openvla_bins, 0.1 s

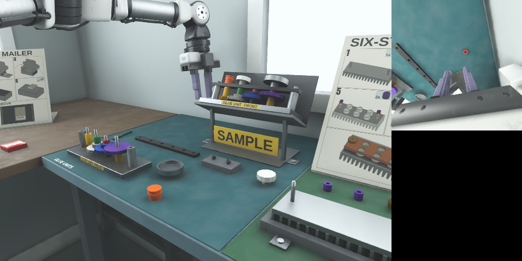R 24 -107 838, 12 98 17, 81 -19 56, 30. Base. Camera 269, -4 -95 -30

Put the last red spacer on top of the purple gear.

130 129 130 129 113 123 70 128 128 128
